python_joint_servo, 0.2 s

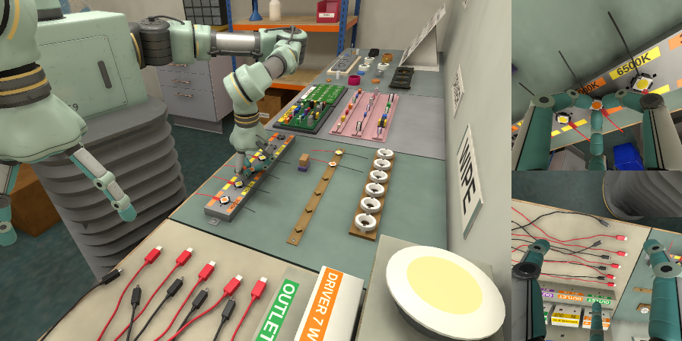R joints 100 34 -79 112 -122 128 125, 433 -132 224, 0 0 -100, 0 100 0, 142, tips 0 -82 147, 71 41 147, -71 41 147. L joints 79 59 -91 134 -135 110 -33, 336 268 28, -7 6 -100, 29 -95 -8, 17, tips 0 17 132, 14 -8 132, -15 -9 132. Torso joints 309. Base. Camera 837 -156 470, -62 55 -56, 69 72 -6
right.servo_j([1.746, 0.587, -1.374, 1.947, -2.122, 2.236, 2.176])
right.gripper.move(0.142)
right.move_thumb(0.000, -0.082, 0.147)
right.move_index(0.071, 0.041, 0.147)
right.move_middle(-0.071, 0.041, 0.147)
left.servo_j([1.372, 1.028, -1.595, 2.341, -2.357, 1.923, -0.576])
left.gripper.move(0.017)
left.move_thumb(0.000, 0.017, 0.132)
left.move_index(0.014, -0.008, 0.132)
left.move_middle(-0.015, -0.009, 0.132)
torso.move(0.309)
base.move(0.000, 0.000, 0.000)

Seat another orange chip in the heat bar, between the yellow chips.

left.servo_j([1.373, 1.026, -1.594, 2.341, -2.357, 1.923, -0.575])
left.gripper.move(0.014)
left.move_thumb(0.000, 0.016, 0.132)
left.move_index(0.012, -0.006, 0.131)
left.move_middle(-0.013, -0.007, 0.131)
